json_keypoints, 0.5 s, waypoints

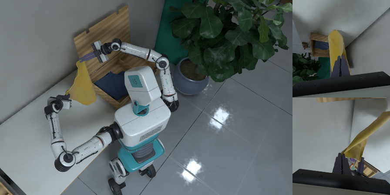R 522 177 1375, 39 74 -55, -75 -9 -66, 3. L 427 333 1199, 61 -52 -60, 64 77 -2, 3. Base. Camera -505 532 2528, 42 -40 -82, -54 -83 13
{"right": {"points": [475.2, 88.3, 1441.2, 530.7, 177.8, 1382.5, 513.7, 175.7, 1367.6]}, "left": {"points": [354.4, 394.9, 1271.7, 434.5, 341.4, 1199.2, 420.0, 323.9, 1199.8]}, "base": [0.0, 0.0, 0.000]}

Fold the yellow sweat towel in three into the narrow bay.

{"right": {"points": [468.2, 85.9, 1428.4, 510.6, 178.5, 1364.1, 494.8, 175.2, 1352.0]}, "left": {"points": [318.9, 442.4, 1302.9, 392.6, 377.7, 1233.0, 377.8, 364.1, 1232.9]}, "base": [-0.2, 0.1, 0.000]}
